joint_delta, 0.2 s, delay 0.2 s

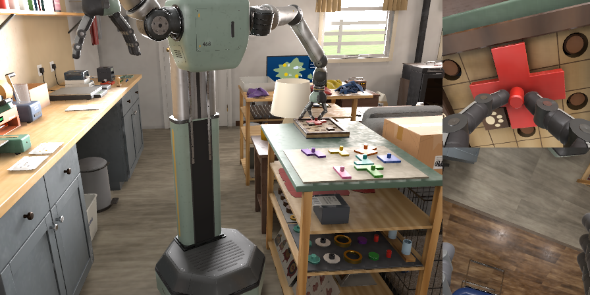R joints -6 140 1 98 -73 47 19, 430 -504 1295, 0 0 -100, 0 100 0, 126, tips 0 -75 145, 23 74 147, 0 74 147, -23 74 147. L joints 73 119 -137 82 -29 15 -76, -34 713 837, -2 -1 -100, 69 72 -2, 13, tips 0 17 145, 23 -79 145, 0 -14 147, -23 -87 141. Torso joints 839. Base. Camera 1422 -739 1365, -82 47 -33, 50 86 -2

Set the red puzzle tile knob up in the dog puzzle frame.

L506497490496504500501497t500499499i500499500m500502499r500501501 B500500500
